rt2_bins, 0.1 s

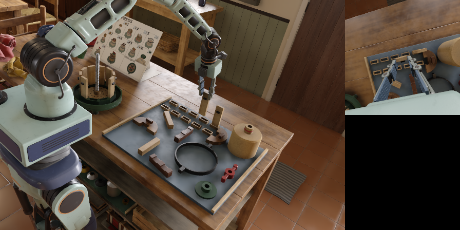R 677 -162 176, 28 1 -96, 3 -100 0, 35. Base. Camera -375 -702 830, 69 45 -56, 63 -77 15

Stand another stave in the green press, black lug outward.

0 114 145 136 128 128 136 255 128 128 128
